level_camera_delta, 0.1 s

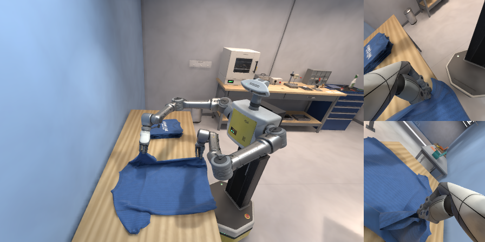R -205 781 890, -15 99 -1, 7 0 -100, 0, tips 18 46 135, 26 51 135, 7 57 137, -11 52 131. L 209 876 969, 2 93 -37, 6 -37 -93, 0, tips 17 -42 135, 26 -53 135, 9 -54 137, -11 -51 132. Base. Camera 963, 4 50 86, 100 -7 0

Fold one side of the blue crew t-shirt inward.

R502502478500500503500t505534483i493483492m499487493r500500500 L503493480506500500501t505464482i494518491m497513493r500500500 B500500500
